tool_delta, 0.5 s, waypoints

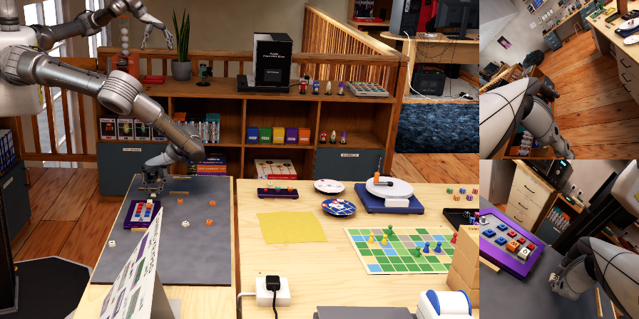R -276 765 1568, -7 100 0, -100 -7 -3, 2, tips 16 36 134, 18 62 135, 7 47 76, -11 43 68. L -348 366 2177, 0 100 0, -93 0 -37, 104, tips 9 10 133, 25 -112 135, 6 -113 135, -11 -113 131. Base. Camera 804, 1 37 93, 100 -4 0

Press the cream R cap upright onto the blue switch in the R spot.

R561501465501495569498t501511497i502489496m500500495r500501495 L500501500 B500500500
